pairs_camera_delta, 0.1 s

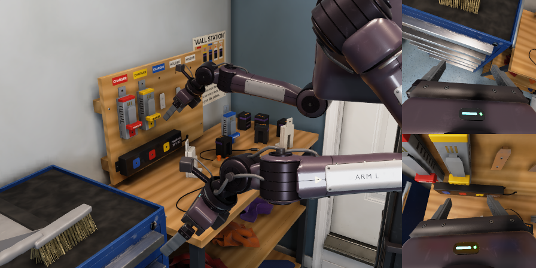R -100 -77 1450, -58 60 55, 43 -35 83, 85. L -45 204 838, -58 64 51, 34 -37 86, 110. Base. Camera 719, -3 -93 -37

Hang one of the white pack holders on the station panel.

R: position x=+34 y=+35 z=+10 rotation rx=-0.1 ry=-3.7 rz=-1.5 | L: position x=+0 y=+0 z=+0 | base forward=+0 left=+0 turn_left=+0.0
